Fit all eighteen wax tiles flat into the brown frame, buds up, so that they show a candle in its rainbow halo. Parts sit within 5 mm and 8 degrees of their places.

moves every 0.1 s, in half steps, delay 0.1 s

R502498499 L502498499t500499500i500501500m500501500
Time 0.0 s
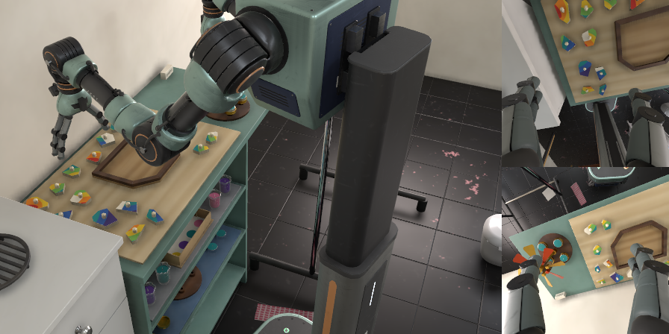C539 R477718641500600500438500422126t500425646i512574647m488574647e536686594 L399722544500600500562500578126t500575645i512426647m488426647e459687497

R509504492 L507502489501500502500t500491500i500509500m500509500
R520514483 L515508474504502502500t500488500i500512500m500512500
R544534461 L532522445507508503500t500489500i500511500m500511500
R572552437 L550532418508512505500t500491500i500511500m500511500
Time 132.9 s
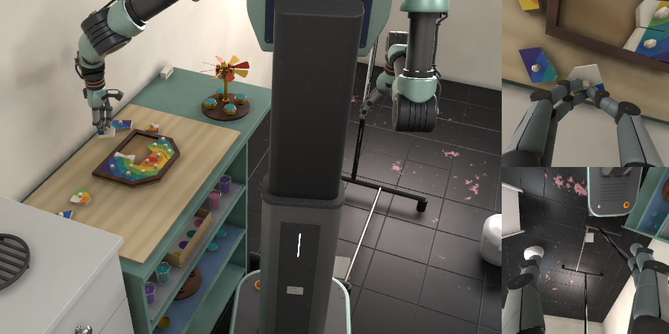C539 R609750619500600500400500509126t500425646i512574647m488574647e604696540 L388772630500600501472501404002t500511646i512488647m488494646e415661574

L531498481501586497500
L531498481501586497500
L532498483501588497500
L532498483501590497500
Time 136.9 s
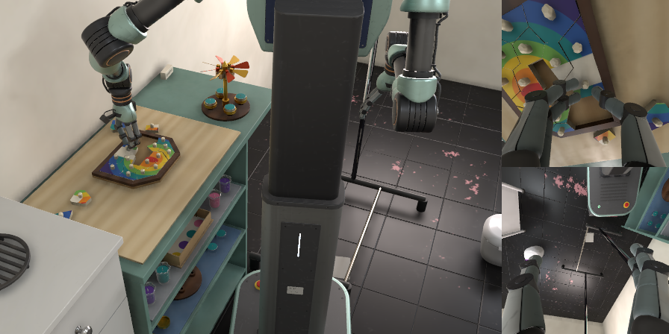C539 R609750619500600500400500509126t500425646i512574647m488574647e604696540 L408778617501600493429506570019t500519645i512482647m488485647e418663566

L469466477500480500500m500498500
L438480456502462499500
L410492438503446501500
L397498425503436501500
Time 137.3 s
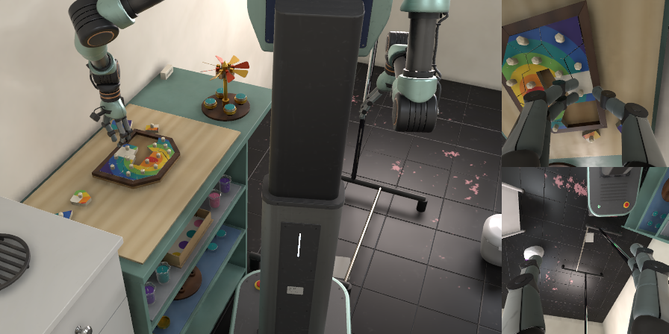C539 R609750619500600500400500509126t500425646i512574647m488574647e604696540 L397773609503600495414505551019t500519646i512482647m488483647e412652567

L399496416502434503500
L411496409502434503500
L426498402502432503500
L443498396502432503500
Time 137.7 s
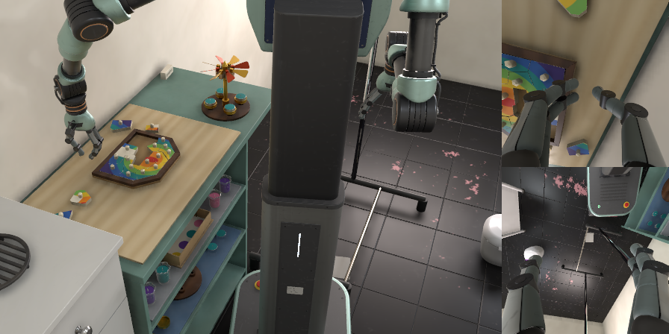C539 R609750619500600500400500509126t500425646i512574647m488574647e604696540 L378773591503600498400503505019t500519646i512482647m488483647e412649564

L458498390502434503500
L472498381501432502500
L486498377501434502500
L500498371499432503500
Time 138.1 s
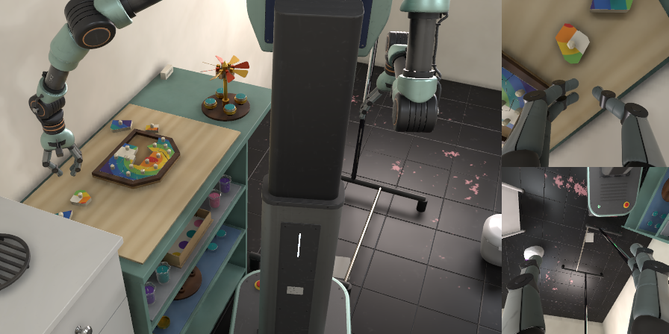C539 R609750619500600500400500509126t500425646i512574647m488574647e604696540 L371773567502600500409502459019t500519646i512482647m488483647e414650557

L509498370500434504500
L511502388499444503500
L511508411499458503500
L510516447498474501500
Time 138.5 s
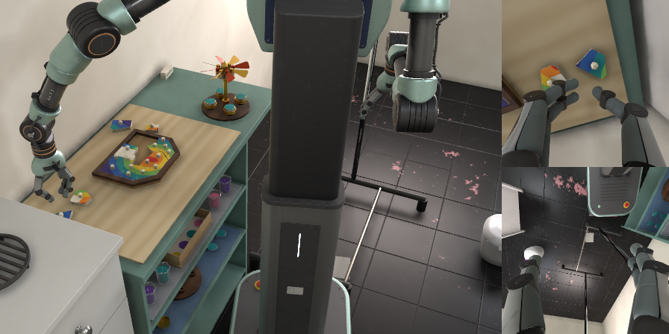C539 R609750619500600500400500509126t500425646i512574647m488574647e604696540 L372774544500600501432500426019t500519646i512482647m488483647e419651548

L506518475498488501500
L505514492500494500500
L503508498
hold
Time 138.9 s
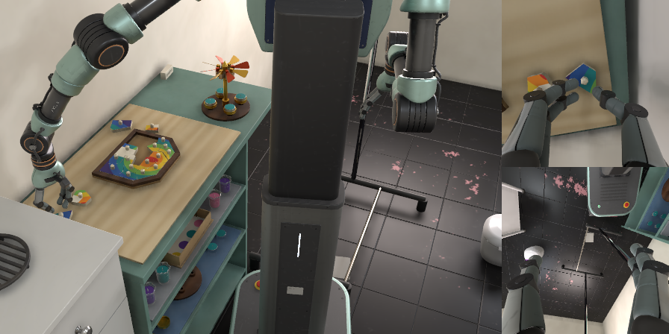C539 R609750619500600500400500509126t500425646i512574647m488574647e604696540 L373778541500600501437501422019t500519646i512482647m488483647e422656547

L503500501
hold
hold
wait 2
L502498503
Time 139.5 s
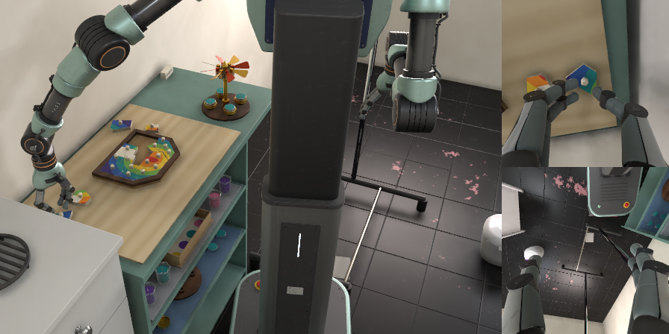C539 R609750619500600500400500509126t500425646i512574647m488574647e604696540 L373778541500600500437500422019t500519646i512482647m488483647e422657547

hold
L501496502
hold
hold
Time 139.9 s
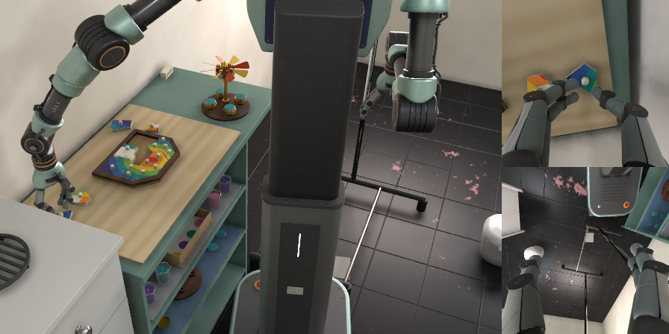C539 R609750619500600500400500509126t500425646i512574647m488574647e604696540 L373778541500600500437500422019t500519646i512482647m488483647e422657547

L501510502
L501522502
L503524501
L503516501
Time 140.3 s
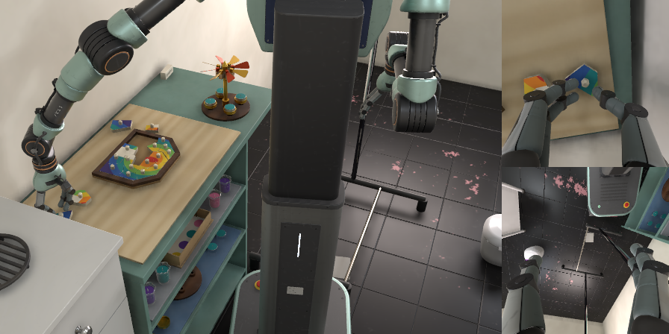C539 R609750619500600500400500509126t500425646i512574647m488574647e604696540 L373781541500600501437501422019t500519646i512482647m488483647e424662549

hold
L502500499
hold
hold
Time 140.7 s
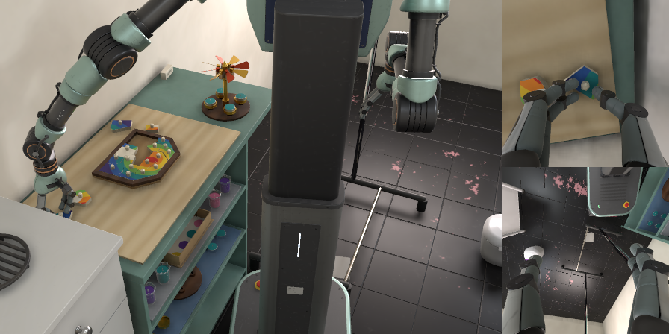C539 R609750619500600500400500509126t500425646i512574647m488574647e604696540 L373783541500600500437500422019t500519646i512482647m488483647e425664550

L501500502t500495500i500504500m500504500
Li500505500m500505500
L503500501t500495500i500505500m500505500
L502498499t500495500i500505500m500505500
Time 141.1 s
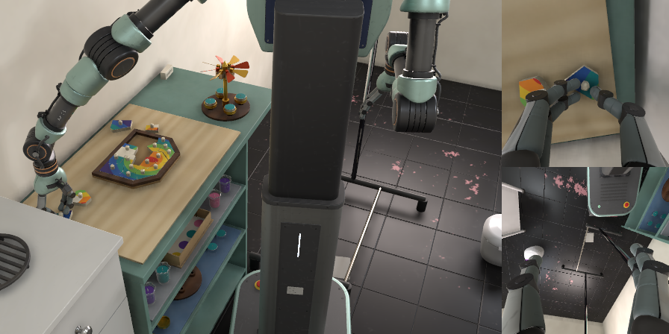C539 R609750619500600500400500509126t500425646i512574647m488574647e604696540 L373783541500600500437500422011t500514646i512486647m488487647e425665550

L502496499t500495500i500505500m500505500
L502492499t500495500i500505500m500505500
L500480500t500500499i500501500m500505500
L500466504m500505500
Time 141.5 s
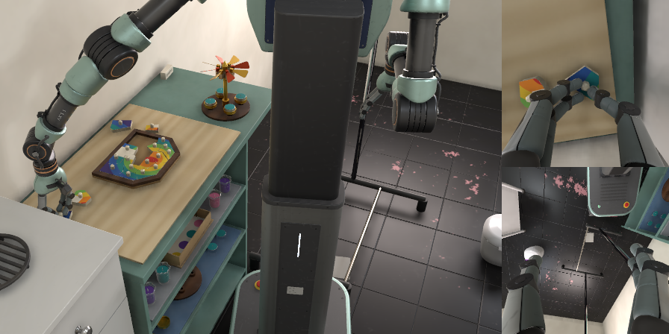C539 R609750619500600500400500509126t500425646i512574647m488574647e604696540 L373782541500600500437500422004t500511646i512488648m488492647e424663549

L497458518500496500500t500495498i500505498m500502499
L494456539500490500500
L484460580502478499500
L478468617501468497500
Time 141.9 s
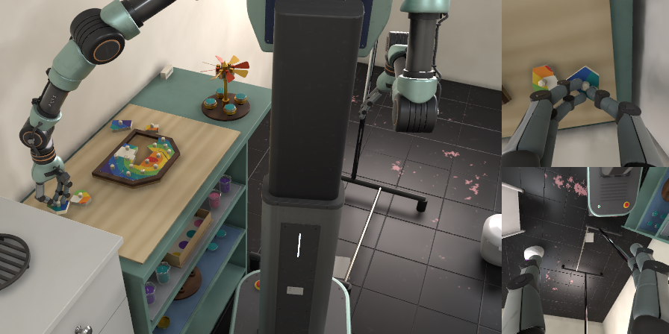C539 R609750619500600500400500509126t500425646i512574647m488574647e604696540 L371773549500600501443501418002t500510646i512488647m488494646e417650550

L477482634501462497500
L481492638501460497500
L491496630502460499500t500497499
L501496624502460499500
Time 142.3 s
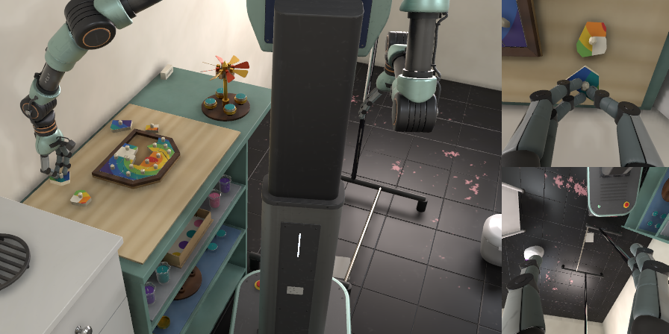C539 R608750619500600500400500509126t500425646i512574647m488574647e604696540 L367771576502600501467502405002t500510646i512488648m488494646e413650561

L516498617502460499500
L530498610502458499500
L546498601503458501500
L559498593504458500500
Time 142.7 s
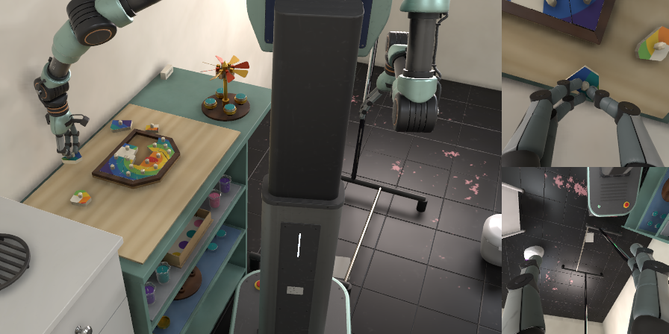C539 R609750619500600500400500509126t500425646i512574647m488574647e604696540 L372771599502600502495502400002t500510646i512488648m488494646e412652567

L576498582503460498500
L589496572503460498500
L603496564502460499500
L612498556502460499500
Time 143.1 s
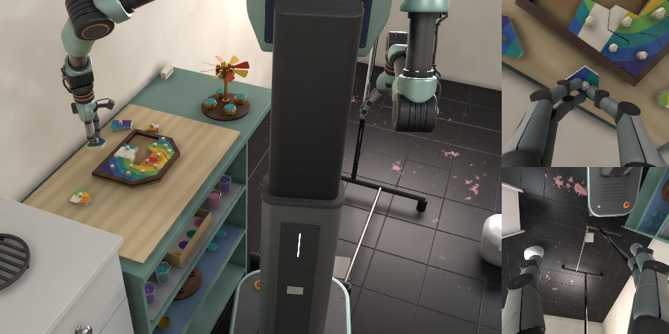C539 R609750619500600500400500509126t500425646i512574647m488574647e604696540 L389771615501600505523504403002t500510646i512488648m488494646e411649569

L620498551503460498500
L627500546503460498500
L615504538502464499500
L596510530502472499500
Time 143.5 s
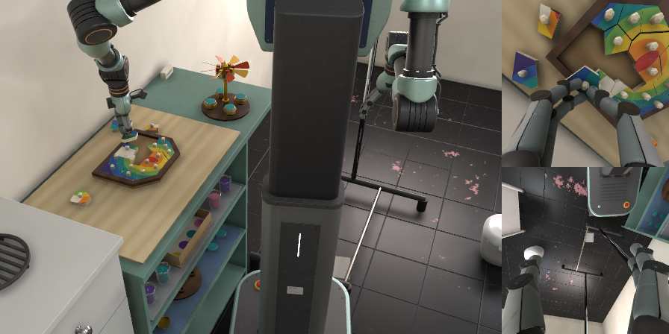C539 R609750619500600500400500509126t500425646i512574647m488574647e604696540 L413772624501600506547505412002t500510646i512488648m488494646e414655566

L564518520502482499500
L537522510500490500500
L514520503
L504514500500498500500
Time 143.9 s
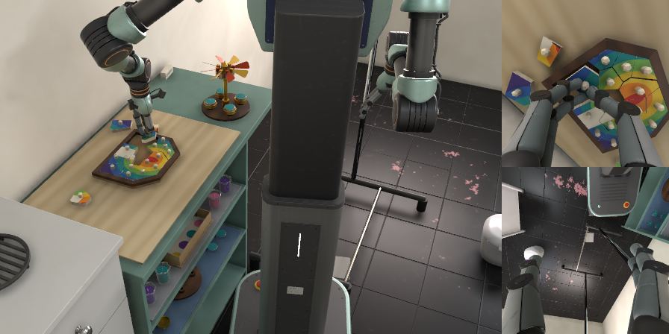C539 R609750619500600500400500509126t500425646i512574647m488574647e604696540 L422776627500600506555505417002t500510646i512488648m488494646e421666563

hold
hold
hold
hold
hold
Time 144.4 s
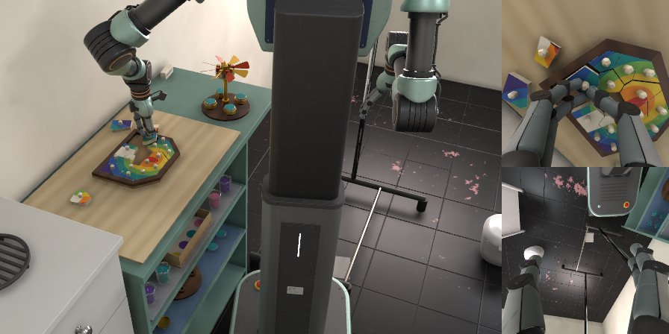C539 R609750619500600500400500509126t500425646i512574647m488574647e604696540 L422777627500600507555505417002t500510646i512488648m488494646e421667563

L501498497
hold
hold
L502498499
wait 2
L502500499500506500500i500506498
L502500499500510500500
